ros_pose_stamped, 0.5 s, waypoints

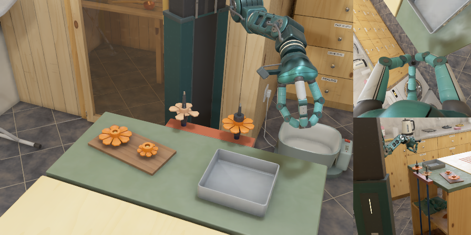R 563 -237 1030, 57 -27 -78, -51 63 -59, 18, tips 0 -11 151, 14 8 152, -21 12 152. Base. Camera 1005 -944 1576, -66 50 -57, 60 80 1
pose: {position: {x: 0.5630, y: -0.2374, z: 1.0303}, orientation: {x: -0.353, y: 0.875, z: -0.246, w: 0.224}}
gripper: {position: 0.0180}
thumb: {thumb_x: 0.0000, thumb_y: -0.0110, thumb_z: 0.1510}
index: {index_x: 0.0143, index_y: 0.0083, index_z: 0.1518}
middle: {middle_x: -0.0210, middle_y: 0.0121, middle_z: 0.1518}
base: {forward: 0.0000, left: 0.0000, turn_left: 0.000}

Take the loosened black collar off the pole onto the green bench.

pose: {position: {x: 0.5627, y: -0.2399, z: 0.9602}, orientation: {x: -0.370, y: 0.922, z: -0.082, w: 0.075}}
gripper: {position: 0.0033}
thumb: {thumb_x: -0.0010, thumb_y: 0.0050, thumb_z: 0.1420}
index: {index_x: -0.0157, index_y: -0.0017, index_z: 0.1328}
middle: {middle_x: 0.0098, middle_y: -0.0033, middle_z: 0.1324}
